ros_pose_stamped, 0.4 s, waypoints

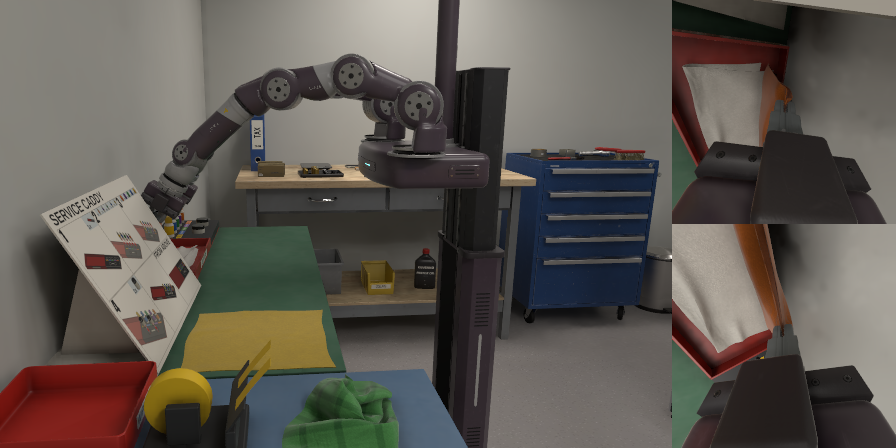R 699 -120 110, 52 -1 -85, 85 -1 52, 3. L 702 67 110, 53 -1 -85, 85 -2 53, 4. Base. Camera 389 1393 431, -12 -97 -22, -99 12 1
right_pose: {position: {x: 0.6985, y: -0.1195, z: 0.1100}, orientation: {x: 0.684, y: 0.677, z: 0.188, w: 0.197}}
right_gripper: {position: 0.0032}
left_pose: {position: {x: 0.7017, y: 0.0673, z: 0.1105}, orientation: {x: 0.688, y: 0.670, z: 0.196, w: 0.197}}
left_gripper: {position: 0.0035}
base: {forward: 0.0000, left: 0.0000, turn_left: 0.000}

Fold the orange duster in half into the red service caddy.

right_pose: {position: {x: 0.6764, y: -0.1199, z: 0.0938}, orientation: {x: 0.685, y: 0.677, z: 0.189, w: 0.193}}
right_gripper: {position: 0.0000}
left_pose: {position: {x: 0.6803, y: 0.0680, z: 0.0957}, orientation: {x: 0.688, y: 0.672, z: 0.191, w: 0.195}}
left_gripper: {position: 0.0048}
base: {forward: 0.0001, left: 0.0002, turn_left: -0.001}
